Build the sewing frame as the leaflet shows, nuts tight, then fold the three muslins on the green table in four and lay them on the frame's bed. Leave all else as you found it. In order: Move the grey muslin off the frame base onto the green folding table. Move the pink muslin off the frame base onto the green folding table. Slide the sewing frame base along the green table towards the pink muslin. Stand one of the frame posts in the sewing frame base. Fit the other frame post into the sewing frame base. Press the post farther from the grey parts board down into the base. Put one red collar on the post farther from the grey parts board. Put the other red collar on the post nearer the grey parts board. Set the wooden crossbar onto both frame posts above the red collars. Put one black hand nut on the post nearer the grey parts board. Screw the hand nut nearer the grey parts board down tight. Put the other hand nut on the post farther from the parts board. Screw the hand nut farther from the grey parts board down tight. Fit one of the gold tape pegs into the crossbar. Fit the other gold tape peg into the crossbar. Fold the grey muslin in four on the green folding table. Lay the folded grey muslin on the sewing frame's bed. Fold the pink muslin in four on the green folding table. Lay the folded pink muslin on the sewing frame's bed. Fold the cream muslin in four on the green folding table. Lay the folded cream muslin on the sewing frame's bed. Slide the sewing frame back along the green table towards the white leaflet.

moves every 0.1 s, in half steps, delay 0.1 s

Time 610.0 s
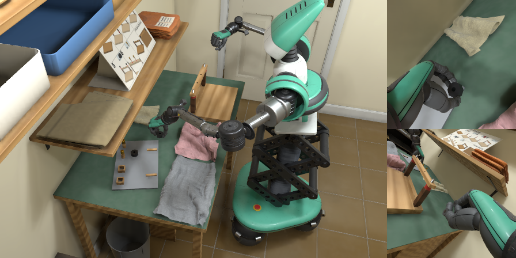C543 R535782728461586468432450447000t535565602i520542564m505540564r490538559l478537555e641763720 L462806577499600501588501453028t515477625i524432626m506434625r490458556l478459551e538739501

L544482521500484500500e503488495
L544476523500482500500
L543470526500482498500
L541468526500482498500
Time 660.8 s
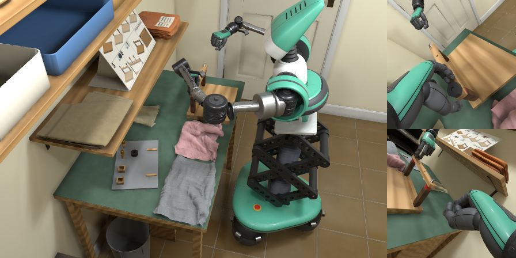C543 R535782728461586468432450447000t535565602i520542564m505540564r490538559l478537555e641763720 L502778629500600500458500409051t515486624i523420626m506421625r490459564l479460558e523731532

hold
L500500500500490500500r500501501
L500498500500474500500
L502498498502460500500
L502498498502450500500e511478466
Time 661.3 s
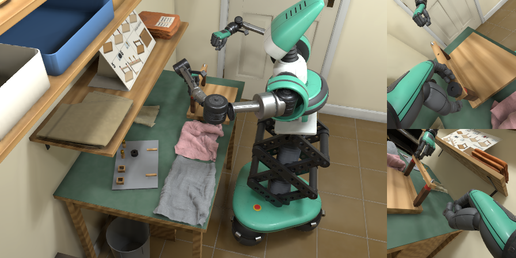C543 R535782728461586468432450447000t535565602i520542564m505540564r490538559l478537555e641763720 L502778630500600500465500406051t515486624i523420626m506420625r490460566l478461559e523731531

L502498498500442500500
L502498500500436500500
L502500500502430500500e513454482
L502498500502426500500
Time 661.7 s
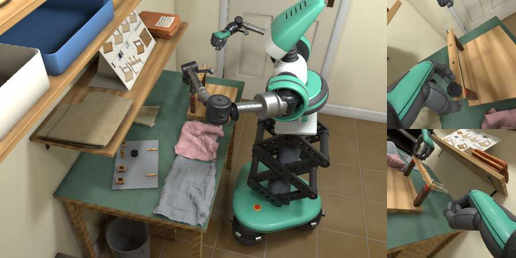C543 R535782728461586468432450447000t535565602i520542564m505540564r490538559l478537555e641762720 L502778629500600500504500400051t515486624i523420626m506420625r490460566l478460559e525725524

L502496500500422500500
L502500502500420500500
L500500502500418500500
L500500500500416500500
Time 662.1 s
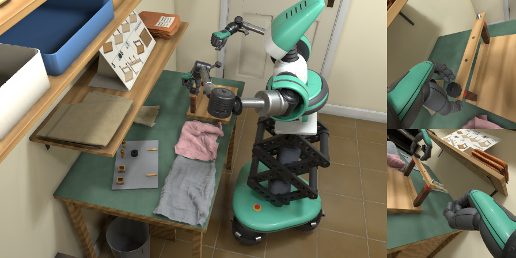C543 R535782728461586468432450447000t535565602i520542564m505540564r490538559l478537555e641762720 L502778629500600500555500417051t515486624i523420626m506420625r490460566l478460559e527716524

L500498498500418500500e494474554
L500498500500420500500
L498498500500422500500
L500500500500424500500e495488572
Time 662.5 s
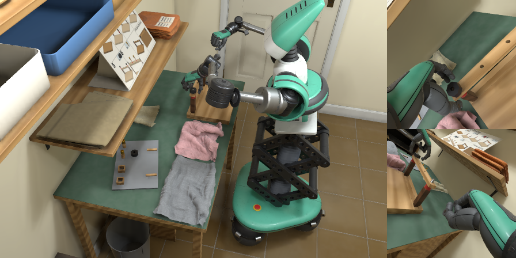C543 R535781728461586469432450447000t535565602i520542564m505540564r490538559l478537555e641762720 L502778629500600501592500460051t515486624i523420626m506420625r490460566l478460559e526711534

L500500500500430500500
L500500500498436500500
L502500500498444500500
L502500500500452500500e502500548
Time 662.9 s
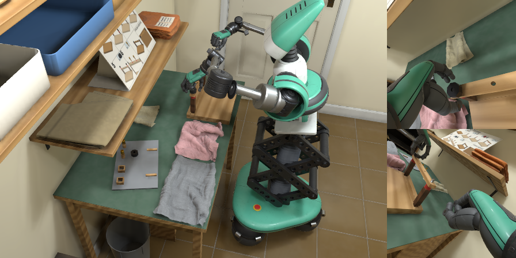C543 R535782728461586468432450447000t535565602i520542564m505540564r490538559l478537555e641762720 L502778629499600501600501510051t515486624i523420626m506420625r490460566l478460559e525710547

L500500500500466500500
hold
L500500498500496498500
hold
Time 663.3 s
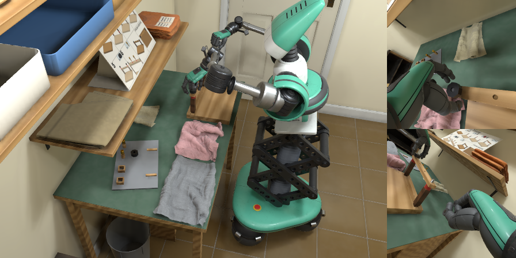C543 R535782728461586468432450447000t535565602i520542564m505540564r490538559l478537555e641762720 L502778629499600500594501534051t515486624i523420626m506420625r490460566l478460559e526710553

L500498500500500500500
L502500500t500495500i500505500m500505500
hold
Lt500495500i500505500m500505500
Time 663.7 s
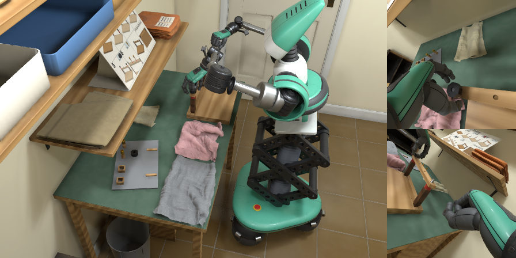C543 R535782728461586468432450447000t535565602i520542564m505540564r490538559l478537555e641762720 L502778629500600500594500534049t515486624i523421626m506421625r490460566l478460559e525710553

Lt500496500i500506500m500505500
Lt500496500i500506500m500505500
Lt500496500i500506500m500505500
Lt500496500i500506500m500505500
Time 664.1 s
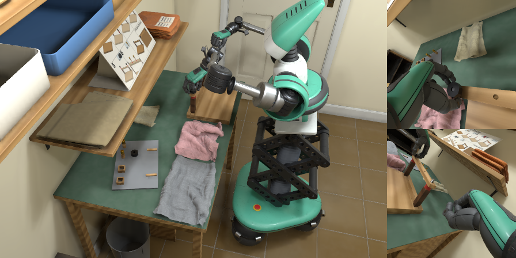C543 R535782728461586468432450447000t535565602i520542564m505540564r490538559l478537555e641762720 L502778629500600500594500534036t515480624i523429626m506428625r490460566l478460559e525710553

Lt500496500i500506500m500505500
Lt499500500i500501500m500505500
Lt500495499i500504499m500501499
Lt500490498i499505498m500502498r500500498l501500498
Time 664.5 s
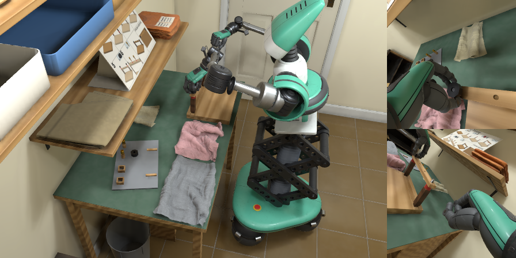C543 R535782728461586468432450447000t535565602i520542564m505540564r490538559l478537555e641762720 L502778629500600500594500534031t515479625i524432626m506433626r490460566l478460559e525710553

Lt501489498m500502498r500500497
Lm500503499l501500497
Lt501490498i500506499m500504499r500500497
Lr500500497l500500498
Ll500500498
Lr500500497l500500498
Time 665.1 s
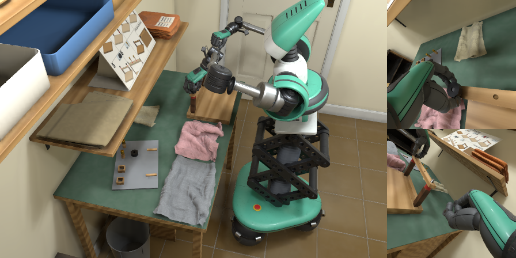C543 R535782728461586468432450447000t535565602i520542564m505540564r490538559l478537555e641762720 L502778629500600500594500534029t515477624i524433626m506433625r490460561l479460556e525710553

L500498500500508500500
L500498500500524500500r500499497l500499498
L500500500500536500500
L500500500500542500500e501496465
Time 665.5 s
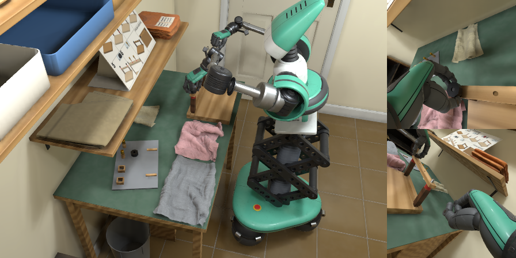C543 R535782728461586468432450447000t535565602i520542564m505540564r490538559l478537555e641762720 L502778629500600500597500524029t516477624i524433626m506433625r490460558l479460553e525710551

L500500500500542500500t501492498m500503499r499499499l500499498
L500500502500542500500l500499499
L500500502500540500500r500498499
L502500502500540500500
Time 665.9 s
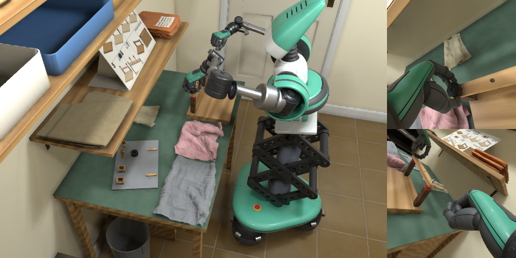C543 R535782728461586468432450447000t535565602i520542564m505540564r490538559l478537555e641762720 L502778629500600500600500494030t516478624i524433626m506433625r490459557l478459552e525710544

L502500500502542500500e504504459
L502500500502542500500
L500500500500540500500
L500500500500540500500
